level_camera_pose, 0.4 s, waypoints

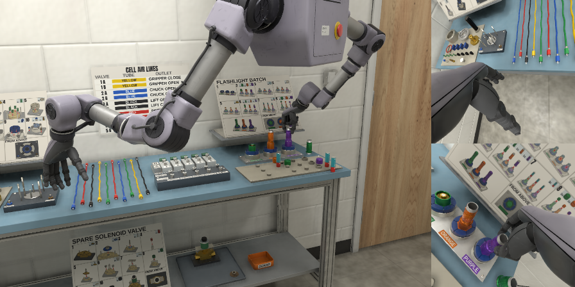R 341 417 1631, -1 100 0, -54 -1 84, 12, tips 15 27 125, 22 64 127, 5 43 74, -11 40 66, -27 38 59. L -431 380 963, 32 93 -19, 78 -37 -51, 96, tips 15 12 123, 26 -105 124, 5 -106 125, -16 -106 122, -40 -102 103. Base. Camera 1402, -1 28 96, 100 3 0
R585604658499600500446499584012t500500500i500500500m500500500r500500500l500500500 L392595491532593481578463449096t500500500i500500500m500500500r500500500l500500500 B500500500

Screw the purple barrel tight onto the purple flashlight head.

R586604657499600501493499600000t502515496i499487495m500500495r500501495l500500497 L392595491531593481578463449096
